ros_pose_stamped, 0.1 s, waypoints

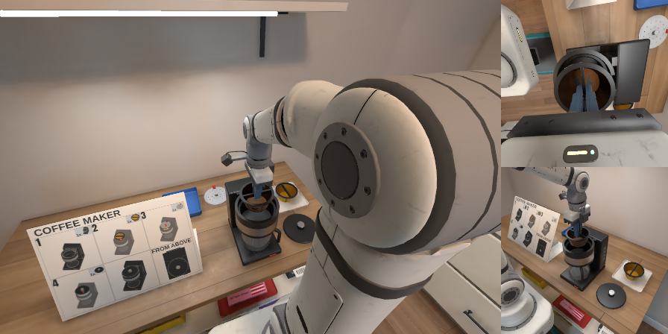R 410 -26 287, 0 1 -100, 100 0 0, 5. Base. Camera 5 124 731, 75 -24 -62, -30 -95 0
pose: {position: {x: 0.4102, y: -0.0263, z: 0.2872}, orientation: {x: -0.706, y: -0.708, z: -0.003, w: 0.003}}
gripper: {position: 0.0049}
base: {forward: 0.0000, left: 0.0000, turn_left: 0.000}

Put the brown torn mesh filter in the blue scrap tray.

pose: {position: {x: 0.4283, y: -0.0089, z: 0.3120}, orientation: {x: -0.733, y: -0.680, z: -0.003, w: 0.003}}
gripper: {position: 0.0000}
base: {forward: -0.0011, left: 0.0000, turn_left: 0.000}
